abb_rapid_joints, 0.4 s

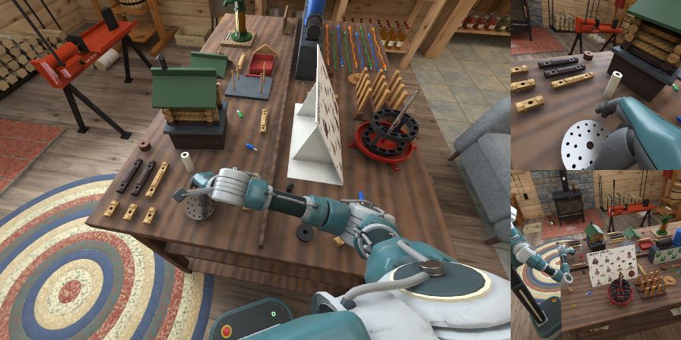R joints 28 29 -56 117 19 -70 65, 459 53 51, -5 35 -93, 99 12 0, 96, tips 15 -12 123, 23 106 124, 6 106 125, -10 40 66, -22 39 60. Torso joints 719. Base. Camera 122 -24 630, 55 -17 -81, -29 -96 0
MoveAbsJ [28.4,28.9,-55.8,117.0,19.3,-70.4,65.0], vmax, fine, tool0;
g_MoveTo 96.0;
Set_thumb [15.0,-12.3,123.0];
Set_index [23.2,105.6,124.3];
Set_middle [6.1,106.3,125.3];
Set_ring [-10.2,40.2,66.4];
Set_little [-21.6,39.1,60.2];
Set_torso [718.9];
Set_base [0.0,0.0,0.0];

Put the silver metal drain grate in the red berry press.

MoveAbsJ [27.6,28.8,-56.1,116.2,18.3,-69.1,65.0], vmax, fine, tool0;
Set_thumb [14.9,-12.0,123.1];
Set_index [22.6,105.6,124.3];
Set_middle [5.4,106.3,125.3];
Set_ring [-10.2,40.4,66.5];
Set_little [-21.4,39.1,60.1];
Set_base [0.1,-0.2,0.0];
